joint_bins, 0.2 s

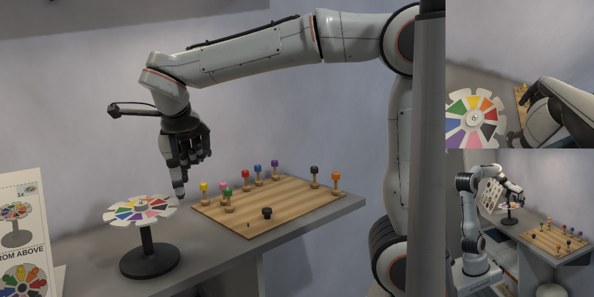R joints -39 -6 105 -63 87 56, 502 200 176, 0 -2 -100, 84 -55 1, 48, tips 22 19 177, 21 115 178, 9 62 105, -14 57 94, -30 55 84. Torso joints 375. Base. Camera -257 548 469, 82 -51 -26, -55 -83 -10

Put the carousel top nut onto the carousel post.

151 103 157 159 76 91 66 128 133 128 128 121 128 128 128 128 128 128 128 128 128 128 128 128 128 128
